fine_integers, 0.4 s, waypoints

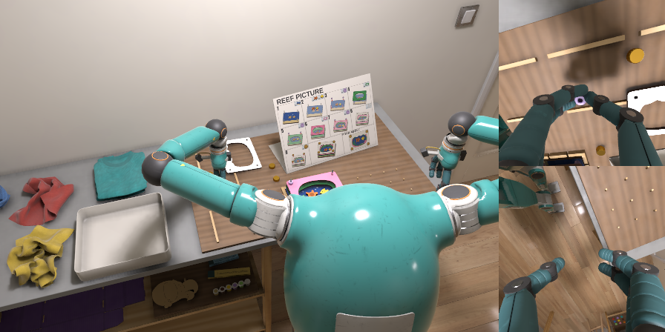R 295 -316 186, -1 1 -100, 99 -13 -1, 49, tips 0 -34 145, 12 32 146, -12 32 146. L 414 401 81, -5 0 -100, 100 -1 -5, 2, tips 0 12 144, 12 1 144, -12 -15 146. Base. Camera -611 252 1174, 71 3 -71, 1 -100 -4
29477,-31634,18624,-23505,-20612,69,4859,0,-3367,14540,1152,3196,14647,-1152,3207,14637,41384,40101,8065,-22137,-21851,564,227,0,1196,14352,1151,52,14363,-1152,-1535,14587,0,0,0

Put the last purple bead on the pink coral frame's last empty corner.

29479,-31632,18698,-23509,-20620,53,4882,0,-3361,14542,1151,3145,14653,-1151,3190,14647,42755,25037,10674,-22142,-21866,600,0,0,680,14145,1152,95,14300,-1152,-664,14286,4,-4,0
